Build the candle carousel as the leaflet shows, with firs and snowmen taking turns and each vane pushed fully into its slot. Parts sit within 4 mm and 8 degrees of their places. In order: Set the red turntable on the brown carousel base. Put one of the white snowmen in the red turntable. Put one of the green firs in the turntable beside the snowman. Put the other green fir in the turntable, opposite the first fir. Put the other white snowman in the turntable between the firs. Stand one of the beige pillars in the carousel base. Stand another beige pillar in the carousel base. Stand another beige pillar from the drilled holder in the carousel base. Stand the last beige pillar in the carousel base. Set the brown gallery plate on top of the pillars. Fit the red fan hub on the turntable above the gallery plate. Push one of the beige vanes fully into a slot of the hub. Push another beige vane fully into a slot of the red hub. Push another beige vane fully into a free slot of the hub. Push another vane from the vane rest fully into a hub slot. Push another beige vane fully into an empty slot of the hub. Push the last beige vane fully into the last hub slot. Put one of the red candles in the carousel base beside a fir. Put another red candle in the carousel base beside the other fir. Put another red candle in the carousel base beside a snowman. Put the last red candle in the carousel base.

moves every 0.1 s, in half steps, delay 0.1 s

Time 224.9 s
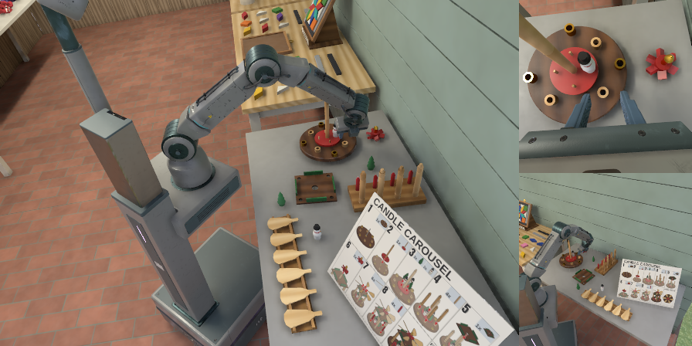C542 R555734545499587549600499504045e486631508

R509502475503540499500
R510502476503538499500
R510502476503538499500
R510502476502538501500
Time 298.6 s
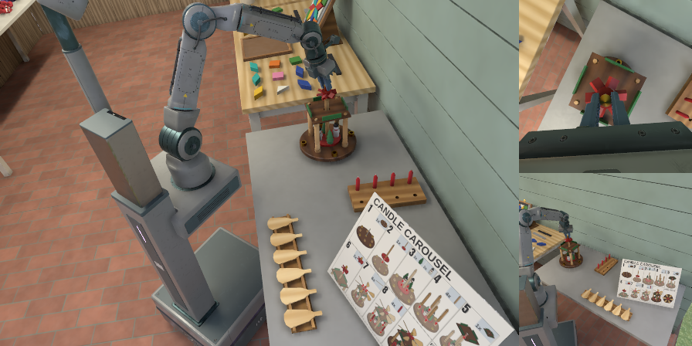C542 R538689561524595518562499422017e442603537

R500514500
hold
hold
R500502500498502499521
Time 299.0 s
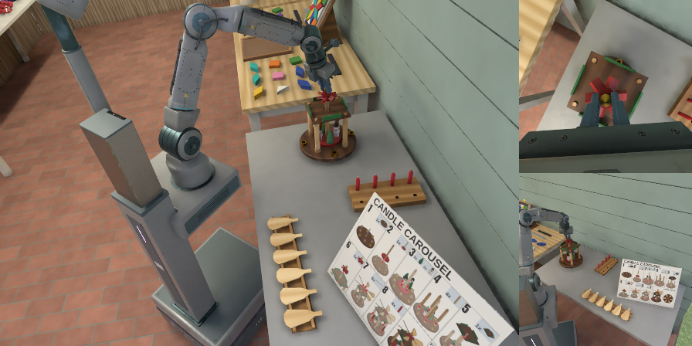C542 R538691561524595518562499422017e442604537

hold
R500502500500500500500
R501500498
hold
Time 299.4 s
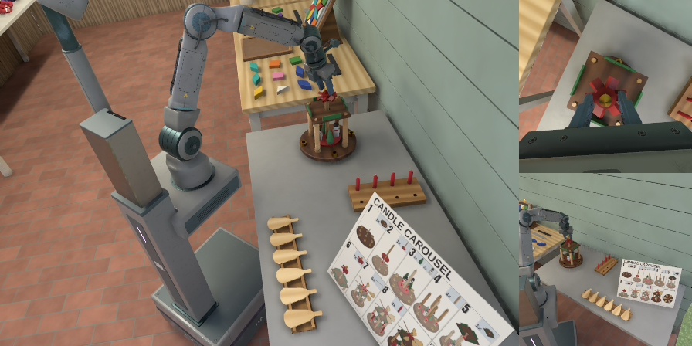C542 R538692561524595518561499421038e442604537

hold
hold
R495482496
R491466491e481490494
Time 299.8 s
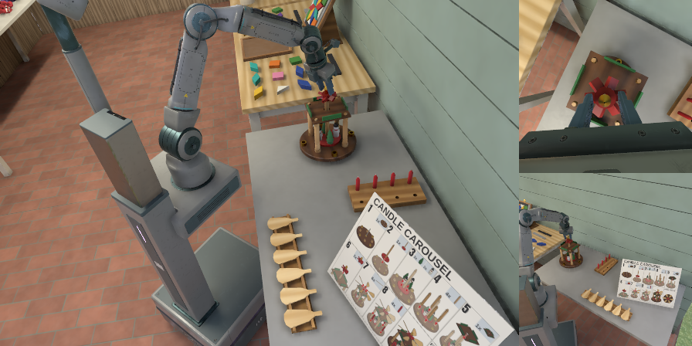C542 R538692561524595518562499421038e442604537

R484468482500502500500
R478484471500504500500
R470508445500508500500
R458528422500512500500
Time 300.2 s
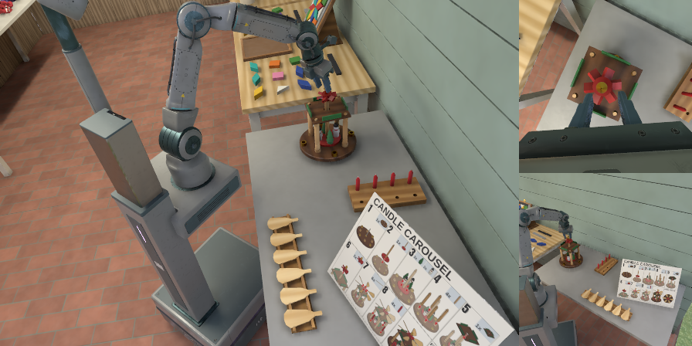C542 R534686556525595517560499420038e438601535

R453542409500514500500
R453548409500516500500
R453550407500516500500
R452552407499514502500
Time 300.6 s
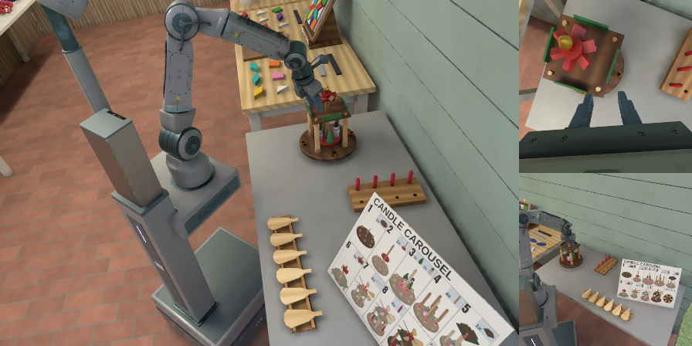C542 R525695537527595515551499414038e432597526

R452552407499514502500
R453552409500516500518
R453552409500516500500
R453552409500514500500
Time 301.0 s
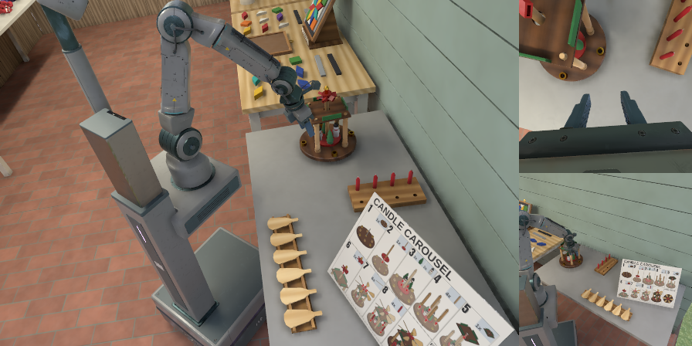C542 R515706518528595512542499409056e430595518

R453552409497514501500
R453552409497514501500
R453554409500514500500
R453554409500514500500
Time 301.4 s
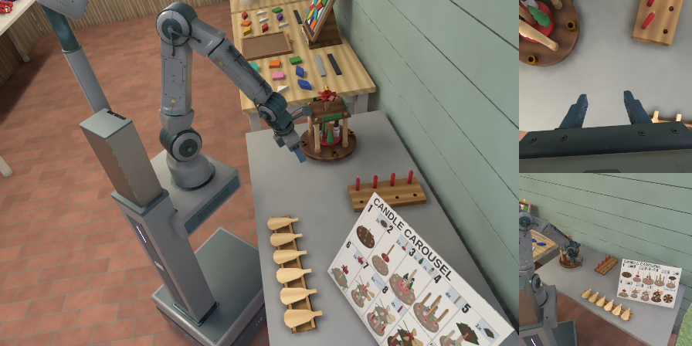C542 R505717499529595509533499406056e432595513

R453554409500514500500
R452554411499512502500
R451554408499512502500e555518465
R452554411500512500500e558522458
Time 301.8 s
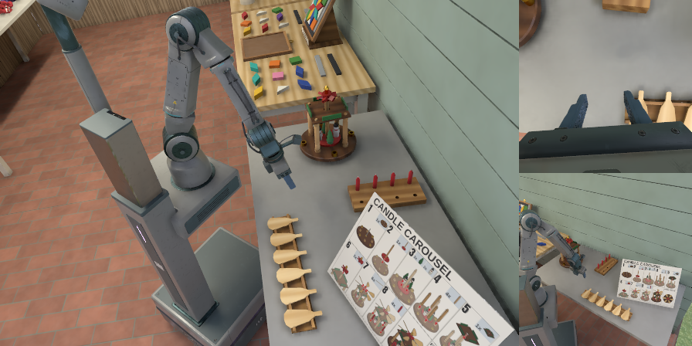C542 R495728481529596506523499403056e439597507

R451556413498514499500
R453554418498512499500
R460542437500510500500
R473528457500506500500
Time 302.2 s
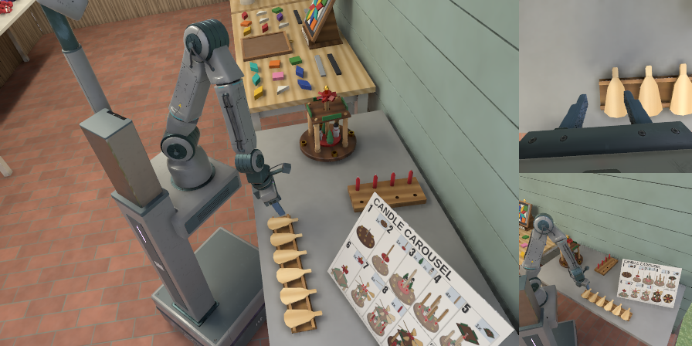C542 R485739463529596504515499401056e452602497

R486514478
R495506491497502501500
hold
R499500502500500500500
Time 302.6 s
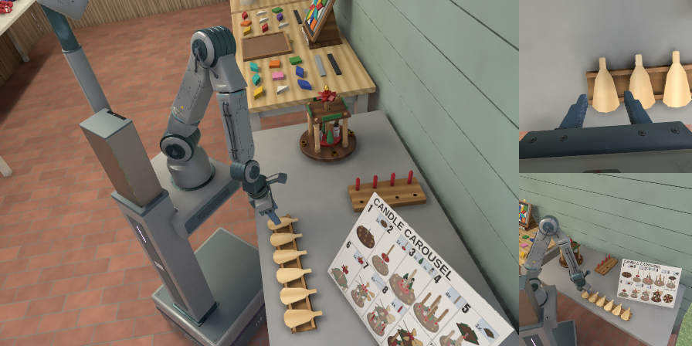C542 R482742459529596502512499401056e456605493

R502498501
hold
hold
hold
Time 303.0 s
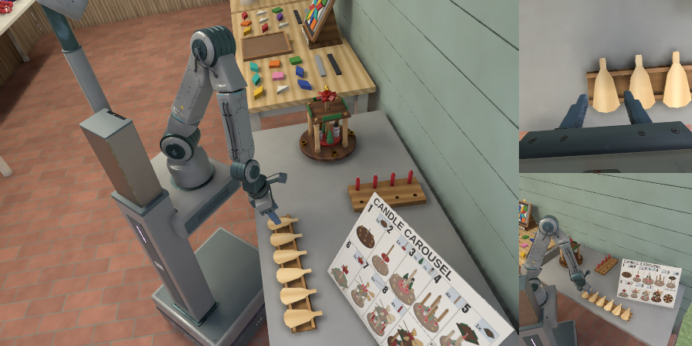C542 R482742459529596503512499401056e456605493

Re492498492
Re484494482
Re481494479
hold
hold
